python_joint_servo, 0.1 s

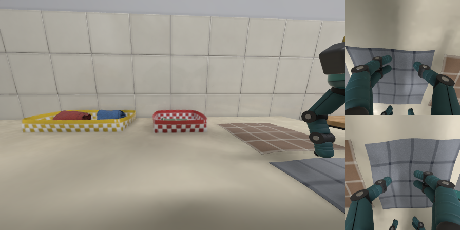R joints 79 133 -63 138 108 -64 -152, 304 -408 854, 0 1 -100, -100 -1 0, 46, tips 0 -32 146, 12 31 147, -12 31 147. L joints 147 1 -93 78 -63 70 102, 302 -244 849, 0 -1 -100, 100 1 0, 45, tips 0 32 146, 12 -30 147, -12 -31 147. Torso joints 359. Base. Head -3 12. Camera 185 -5 933, 98 -5 -21, -5 -100 0
right.servo_j([1.385, 2.314, -1.108, 2.407, 1.892, -1.122, -2.656])
right.gripper.move(0.046)
right.move_thumb(0.000, -0.032, 0.146)
right.move_index(0.012, 0.031, 0.147)
right.move_middle(-0.012, 0.031, 0.147)
left.servo_j([2.571, 0.011, -1.621, 1.366, -1.102, 1.218, 1.783])
left.gripper.move(0.045)
left.move_thumb(0.000, 0.032, 0.146)
left.move_index(0.012, -0.030, 0.147)
left.move_middle(-0.012, -0.031, 0.147)
torso.move(0.359)
base.move(0.000, 0.000, 0.000)
head.move(-0.051, 0.210)

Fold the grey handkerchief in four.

right.servo_j([1.372, 2.405, -1.195, 2.429, 1.882, -1.058, -2.752])
left.servo_j([2.587, -0.073, -1.609, 1.308, -1.094, 1.225, 1.812])
